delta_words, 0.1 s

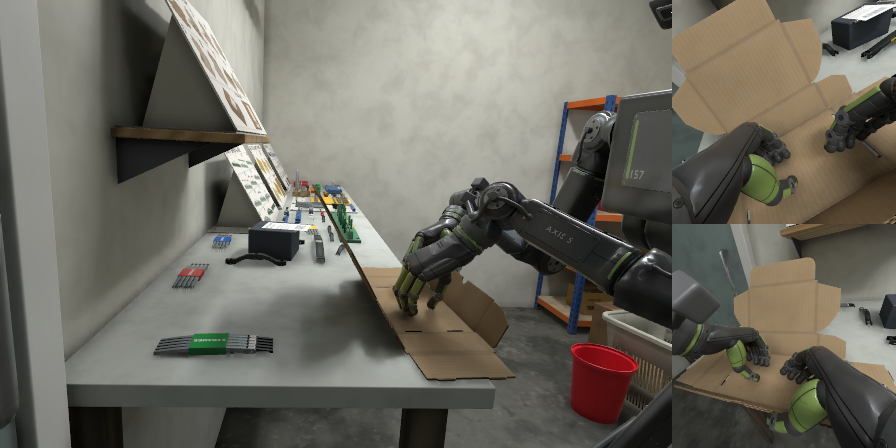R 214 244 798, 3 71 -71, -99 -5 -9, 56, tips 14 11 124, 21 82 126, 4 82 125, -12 82 121, -27 84 109. L 167 274 715, -1 98 21, 100 0 8, 26, tips 15 -27 124, 21 -67 125, 4 -69 125, -12 -69 122, -27 -70 109. Base. Camera 1144, 1 19 98, 100 -5 0

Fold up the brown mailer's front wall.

R left 10 down 4 near 1 tipaway 1 tipright 10 close 15t503507500i500500500m500500500r500499500l500500500 L right 3 down 21 near 1 tipaway 1 tipright 2 open 7t500500500i500500500m498487505r499487504l500500500 B500500500
